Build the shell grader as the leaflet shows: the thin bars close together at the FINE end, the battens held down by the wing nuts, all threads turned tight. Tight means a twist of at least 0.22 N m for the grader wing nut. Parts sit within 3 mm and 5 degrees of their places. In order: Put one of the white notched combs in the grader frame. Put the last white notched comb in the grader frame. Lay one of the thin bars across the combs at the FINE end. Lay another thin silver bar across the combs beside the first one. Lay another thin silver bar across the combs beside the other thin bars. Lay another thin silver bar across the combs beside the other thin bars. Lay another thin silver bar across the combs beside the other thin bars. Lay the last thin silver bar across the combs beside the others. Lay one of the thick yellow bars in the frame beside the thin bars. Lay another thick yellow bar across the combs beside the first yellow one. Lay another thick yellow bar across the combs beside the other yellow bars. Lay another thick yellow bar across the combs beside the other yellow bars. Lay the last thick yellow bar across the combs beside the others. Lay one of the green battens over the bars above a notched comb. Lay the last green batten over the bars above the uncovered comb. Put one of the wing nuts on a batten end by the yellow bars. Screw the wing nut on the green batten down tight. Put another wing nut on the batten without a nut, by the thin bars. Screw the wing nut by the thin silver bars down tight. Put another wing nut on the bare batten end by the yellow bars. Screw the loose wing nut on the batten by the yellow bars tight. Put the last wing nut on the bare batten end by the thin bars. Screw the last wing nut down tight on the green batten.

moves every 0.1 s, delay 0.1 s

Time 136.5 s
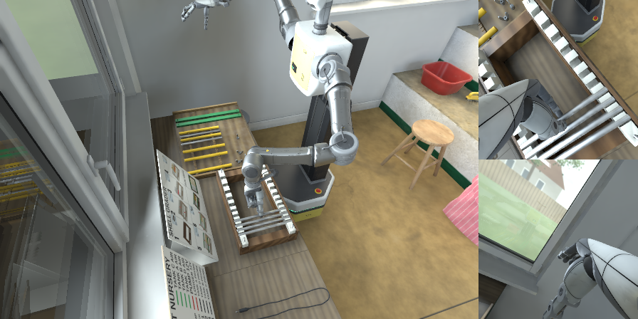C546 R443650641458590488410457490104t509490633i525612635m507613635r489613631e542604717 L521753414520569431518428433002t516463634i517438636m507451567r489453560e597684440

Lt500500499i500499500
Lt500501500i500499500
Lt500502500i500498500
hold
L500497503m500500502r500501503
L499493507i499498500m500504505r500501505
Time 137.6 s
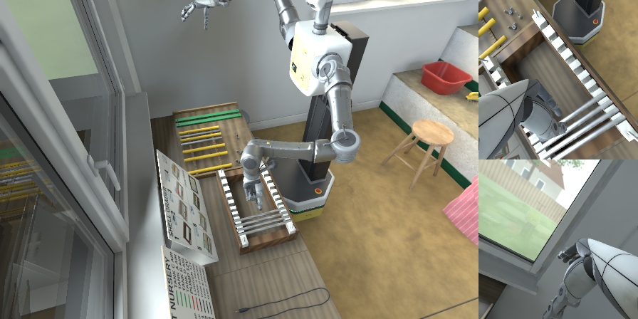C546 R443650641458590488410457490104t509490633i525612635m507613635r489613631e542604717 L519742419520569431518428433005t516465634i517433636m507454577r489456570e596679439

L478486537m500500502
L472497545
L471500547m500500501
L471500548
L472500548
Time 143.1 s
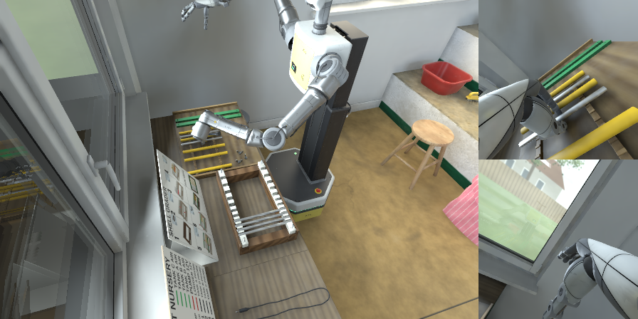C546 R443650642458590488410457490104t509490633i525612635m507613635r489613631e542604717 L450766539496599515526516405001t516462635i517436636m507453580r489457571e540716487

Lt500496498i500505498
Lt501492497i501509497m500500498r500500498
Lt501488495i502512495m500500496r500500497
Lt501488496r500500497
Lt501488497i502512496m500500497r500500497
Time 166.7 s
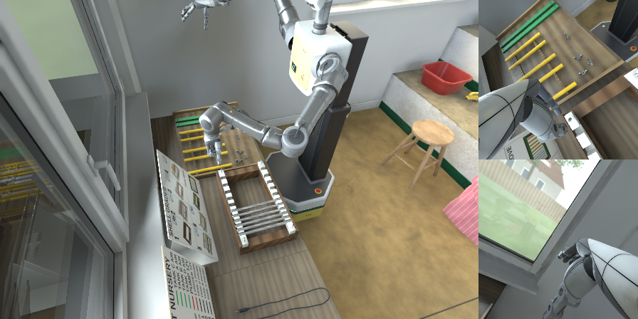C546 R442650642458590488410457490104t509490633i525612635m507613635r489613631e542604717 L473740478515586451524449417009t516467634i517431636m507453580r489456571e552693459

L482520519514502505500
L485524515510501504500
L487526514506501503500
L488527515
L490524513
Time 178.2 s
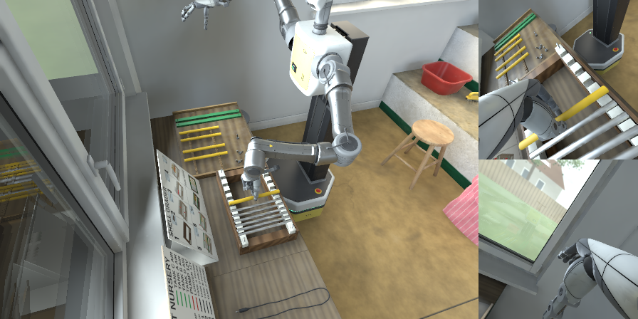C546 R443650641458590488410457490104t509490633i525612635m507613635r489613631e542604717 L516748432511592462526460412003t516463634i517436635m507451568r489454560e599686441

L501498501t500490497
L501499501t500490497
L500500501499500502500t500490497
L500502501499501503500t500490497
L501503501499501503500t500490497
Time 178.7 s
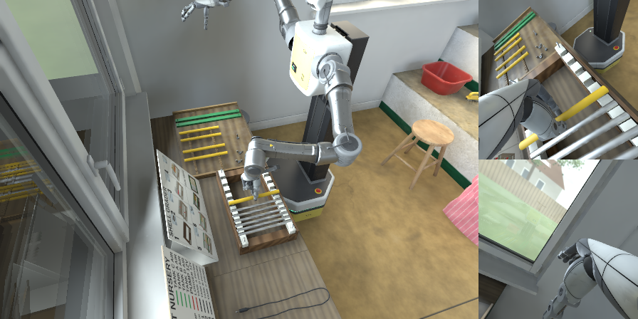C546 R443650641458590488410457490104t509490633i525612635m507613635r489613631e542604717 L515748432509591460526459413003t516463634i517436635m507451568r489454560e600687441

L502505501t500490497
L502505501t500490497
L501505501t500490497
L501503501t500490497
L502502501500500499500t500490497
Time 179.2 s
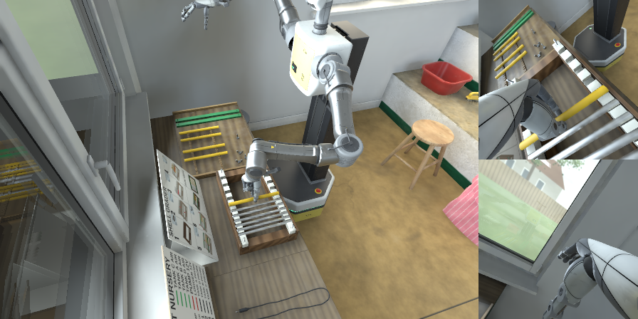C546 R443650641458590488410457490104t509490633i525612635m507613635r489613631e542604717 L516751432508591460527459413003t516463634i517436635m507451568r489454560e601688441

L502504501501500498500t500490497
L501506501501500497500t500490497
L500504501t500490497i502511496
L500501501500500499500t500490497
Lt500490497
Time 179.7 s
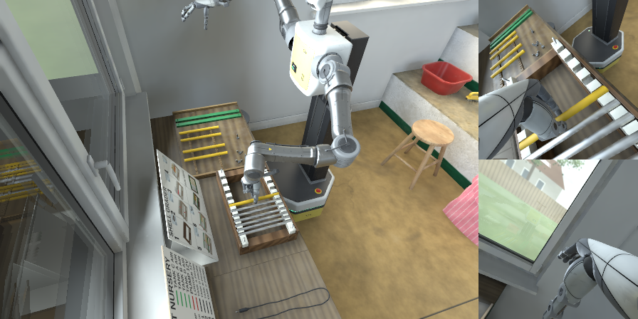C546 R443650641458590488410457490104t509490633i525612635m507613635r489613631e542604717 L516753433511591461525459412003t516463634i517436635m507451568r489454560e598689442

Lt500490497
Lt500490497
Lt500490497
Lt500495499i501505499
Lt500499500i500501500
Lt500501500i500499500
hold
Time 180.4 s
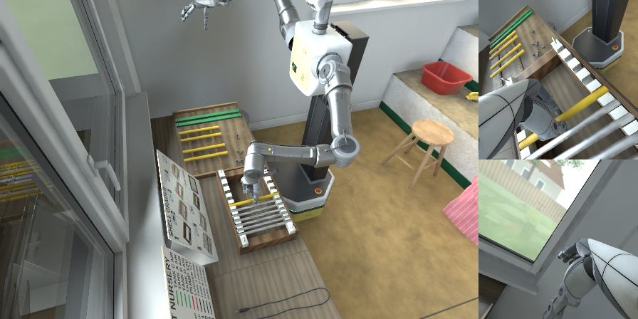C546 R443650641458590488410457490104t509490633i525612635m507613635r489613631e542604717 L516753433511591461525459412005t516464634i517435636m507451568r489454560e598689442

Lt500501500i500499500
Lt500501500
Lt500502500i500499500
hold
Li500499500m500500502r500501502
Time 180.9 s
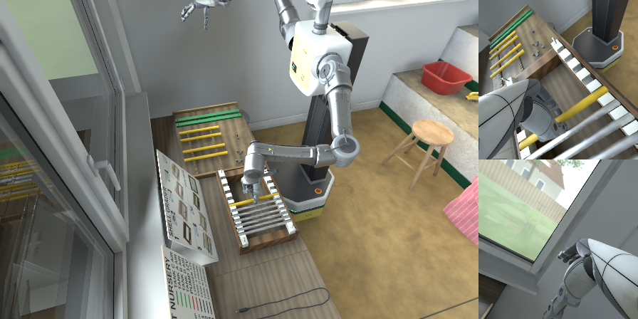C546 R443650641458590488410457490104t509490633i525612635m507613635r489613631e542604717 L516753433511591461525459412008t516467634i517433636m507451568r489454560e598689442

Li499498500m500499504r500501505
L500496502m500501505r500502508
L500491504t500501500m499502508r500502507
L500482505r500501505
L500473505m499499504r500501503
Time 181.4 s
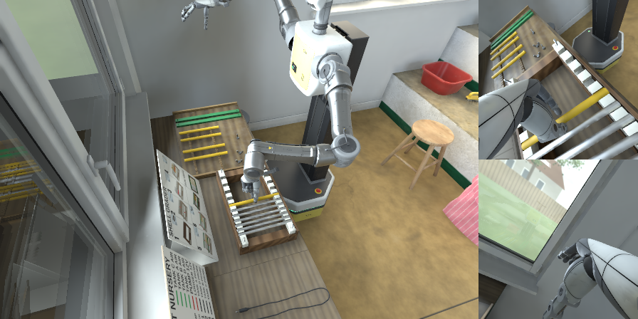C546 R443650641458590488410457490104t509490633i525612635m507613635r489613631e542604717 L516750434511591461525459412009t516467634i516431636m507453576r489456569e599688441

L496467508m500500502r500500502
L490466514m500500502
L482473524m500500502r500500501
L473487534m500500502
L467498541
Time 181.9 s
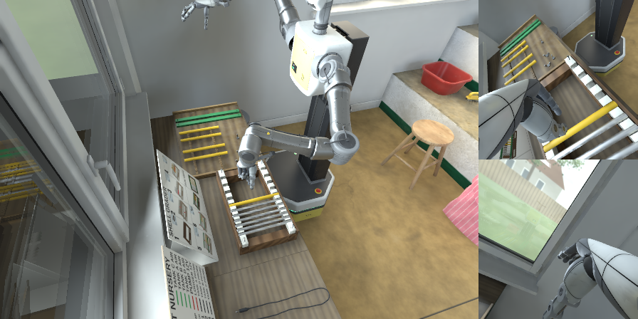C546 R443650641458590488410457490104t509490633i525612635m507613635r489613631e542603717 L508736444511591461525459412009t516468634i516431636m507453579r489457571e592685441

L465500543
L466500543
L467500543
L467501543501500501500
L466501542502500501500
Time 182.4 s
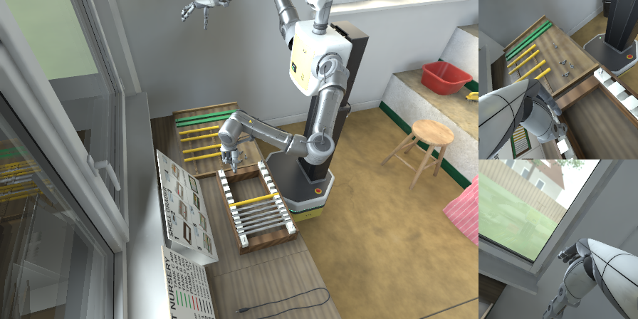C546 R443650641458590488410457490104t509490633i525612635m507613635r489613631e542604717 L490737467512591461525459412009t516468634i516431636m507453580r489457571e572692448

L466502542505500502500
L467504541509500504500
L469507539513501505500
L471508535516501506500
L472511533517501507500
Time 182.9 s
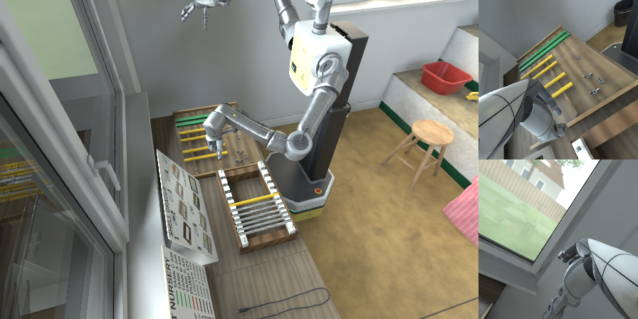C546 R443650641458590488410457490104t509490633i525612635m507613635r489613631e542604717 L473740490507597478526477406009t516468634i516431636m507453580r489457571e557699459

L474515531516501506500
L477518529513501505500
L480520524509500504500
L485522519505500503500
L487523516503500502500
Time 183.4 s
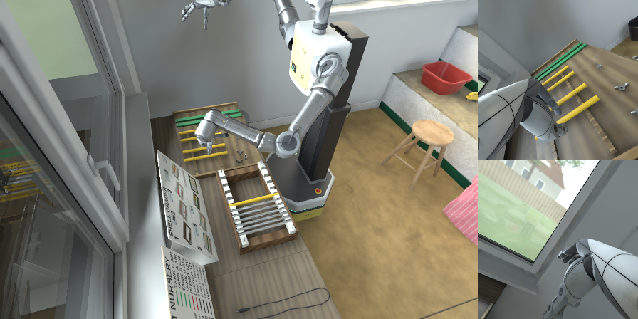C546 R443650642458590488410457490104t509490633i525612635m507613635r489613631e542604717 L461751505501600499526498403009t516468634i516431636m507453580r489457571e549707469

L490521513
L493517510
L496510506
L499504502
hold
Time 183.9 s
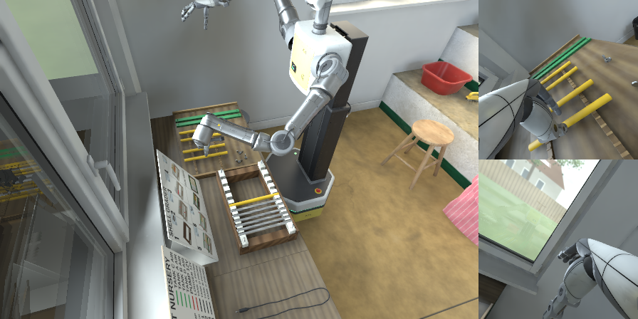C546 R443650642458590488410457490104t509490633i525612635m507613635r489613631e542604717 L457758510500600500526500403009t516468634i516431636m507453580r489457571e546710474

L502499499
hold
L502501499
L502506499
L502510499
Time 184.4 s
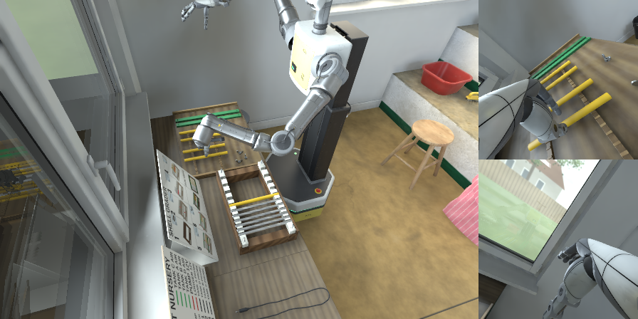C546 R443650642458590488410457490104t509490633i525612635m507613635r489613631e542604717 L457760510500600500526500403009t516468634i516431636m507453580r489457571e547711474

L502511499
L502511500
L502510500
L502507500
hold
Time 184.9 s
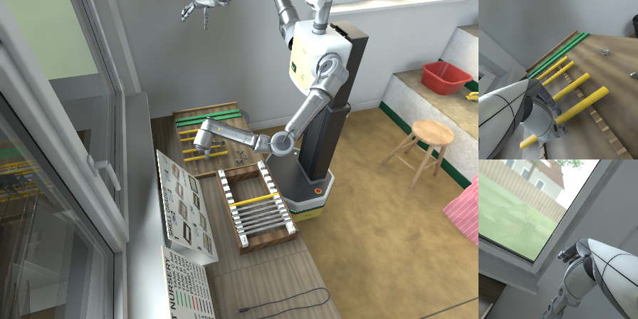C546 R443650642458590488410457490104t509490633i525612635m507613635r489613631e542604717 L457765510500600500526500403009t516468634i516431636m507453580r489457571e547713476

hold
Lt500499500i500503500
Lt501496500i501506500
hold
Lt500496501
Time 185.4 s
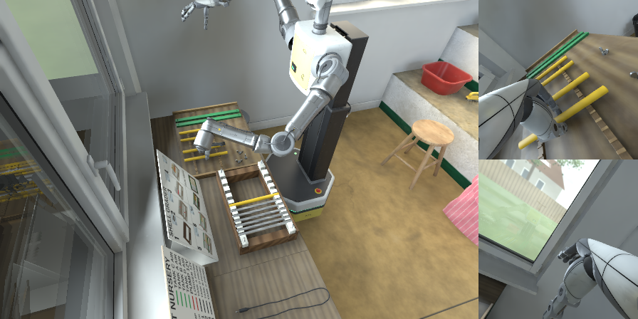C546 R443650642458590488410457490104t509490633i525612635m507613635r489613631e542604717 L458765510500600500526500403005t516465634i517435636m507453580r489457571e547713476

Lt501497500i500501499
Lt500498499i500506498
Lt500494497i501510497m500500497r500500498
L501500500t501490497i502514496r500500497
Lt501490497m500500496r500500497
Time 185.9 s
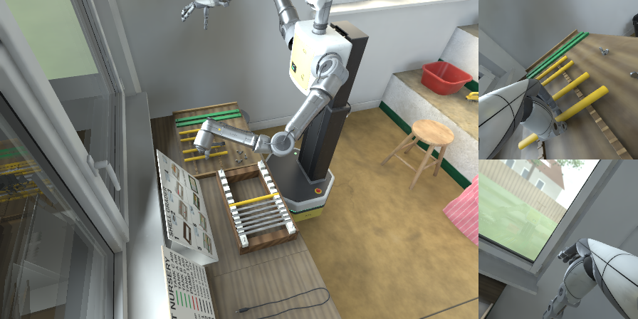C546 R443650642458590488410457490104t509490633i525612635m507613635r489613631e542604717 L457766510500600500526500403003t516464634i517436636m507453578r489457570e547713476

Lt501490497i502512496m500500497r500500497
Lt501490497m500500497r500500497
Lt501490497m500500497r500500497
Lt500490497m500500497r500499497
L501498499t500490497m500500497r500499497
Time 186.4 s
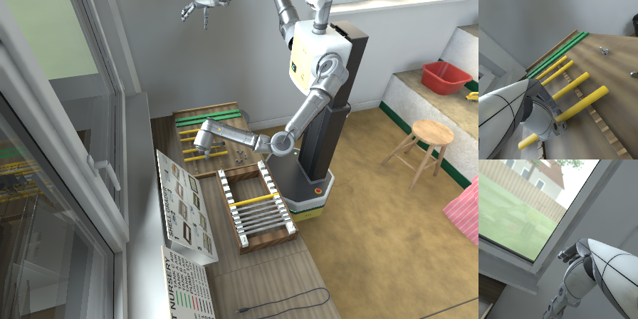C546 R443650642458590488410457490104t509490633i525612635m507613635r489613631e542604717 L457766510500600500526500403003t516464634i517437636m507452573r489456565e547713476

L501493499t500490497m500500497r500499497
L502486499t500490497m500500497r500499497
L504477498t501490497m500500497
L506469495t501489497m500499497r500499499
L509460490t501489497r500498499
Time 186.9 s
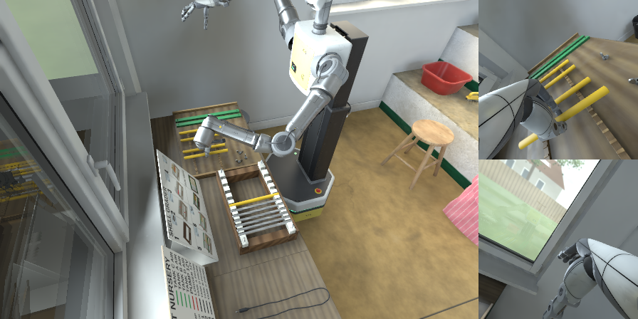C546 R443650641458590488410457490104t509490633i525612635m507613635r489613631e542604717 L458759509500600500526500403003t516464634i517437635m507452569r489455561e548711474

L514456484t501489497
L522461475498500499500t501489497
L529472467497500499500t501489497
L534484462496500498500t501489497e527485474
L536493459495500497500t501489497e529487476
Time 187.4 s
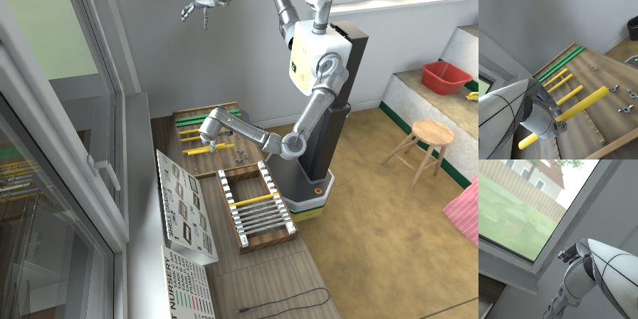C546 R443650641458590488410457490104t509490633i525612635m507613635r489613631e542604717 L470740494500600495526495404004t516464634i517437635m507451568r489453560e558702460

L537496458495499497500t501489497
L537496458495499498500t501489497
L537496459494500498500t501489497
L537496459494500497500t501489497i502511497
L537497459495499497500t501489497
